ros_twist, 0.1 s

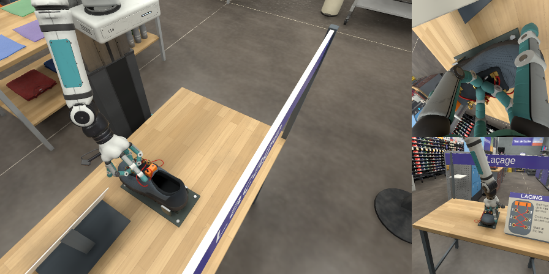R 573 -347 128, 51 4 -86, -24 96 -10, 3, tips 0 -7 133, 102 -33 138, 6 7 133, -7 10 132, -98 -32 141. Base. Camera 1028 -482 849, -39 46 -80, 76 65 0

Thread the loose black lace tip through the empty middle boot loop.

twist: {linear: {x: -0.038, y: -0.004, z: 0.021}, angular: {x: 0.00, y: 0.00, z: 0.00}}
gripper: {position: 0.000}
thumb: {thumb_x: 0.000, thumb_y: 0.000, thumb_z: 0.000}
index: {index_x: -0.009, index_y: 0.003, index_z: 0.011}
middle: {middle_x: 0.000, middle_y: 0.000, middle_z: 0.000}
ring: {ring_x: 0.000, ring_y: 0.000, ring_z: 0.000}
little: {little_x: 0.000, little_y: 0.000, little_z: 0.000}
cmd_vel: {linear: {x: 0.000, y: 0.000}, angular: {z: 0.00}}
